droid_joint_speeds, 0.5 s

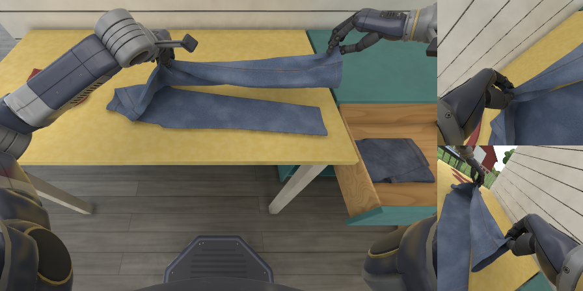R joints 61 82 -66 62 127 -72 -61, 593 -306 997, 26 39 -88, 49 73 47, 0, tips 14 45 122, 20 56 125, 3 53 124, -12 50 122, -28 52 109. L joints 39 79 -72 101 37 -79 56, 594 139 956, 28 0 -96, -96 0 -28, 0, tips 15 -49 120, 23 -60 126, 4 -56 125, -13 -51 122, -28 -53 109. Torso joints 466. Base. Head 0 58. Camera 103 -1 1313, 53 0 -85, 0 -100 0

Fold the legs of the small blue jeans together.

[0.01, 0.02, 0.01, 0.02, -0.02, 0.03, 0.05, 1.00, 0.000, 0.003, -0.001, 0.000, 0.000, 0.000, 0.000, 0.000, 0.000, 0.000, 0.000, 0.000, 0.000, -0.003, 0.000, -0.02, 0.02, 0.02, -0.03, 0.02, 0.00, -0.02, 1.00, 0.000, 0.000, 0.000, 0.000, 0.000, 0.000, 0.000, 0.000, 0.000, 0.000, 0.000, 0.000, 0.000, 0.000, 0.000, 0.000, 0.000, 0.000, 0.000, 0.00, 0.00]
